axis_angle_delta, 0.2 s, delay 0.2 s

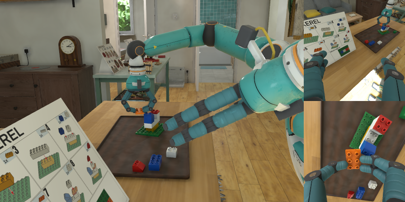R 442 -528 102, -1 -1 -100, -100 6 1, 25, tips 0 -23 130, 12 19 130, -12 19 131. L 426 86 281, 42 -70 -58, -86 -50 -2, 126, tips 0 75 145, 12 -74 147, -12 -74 147. Base. Camera 590 458 423, -19 -94 -27, -98 20 -3

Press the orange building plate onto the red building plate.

right position: -5.0 -4.8 0.8; rotation: 0.01 0.01 -1.00 17.7; gripper: 1.0; thumb: 0.0 1.0 -0.6; index: 0.0 -0.7 -0.2; middle: 0.0 -0.9 -0.4
left position: 0.0 0.0 0.0
